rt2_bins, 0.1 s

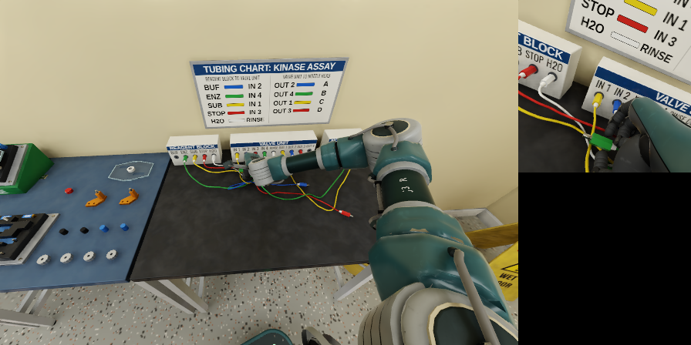R 648 -200 36, 33 18 -93, 88 -40 24, 11, tips 18 29 107, 17 65 108, 7 44 74, -10 40 66, -22 39 59. Base. Head -24 46. Camera 128 -37 596, 63 -28 -72, -40 -91 0

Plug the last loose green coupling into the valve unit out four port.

0 128 128 128 128 128 128 245 128 128 128 128 128 128 128 128 128 128 128 128 128 128 128 128 128 128 128 128
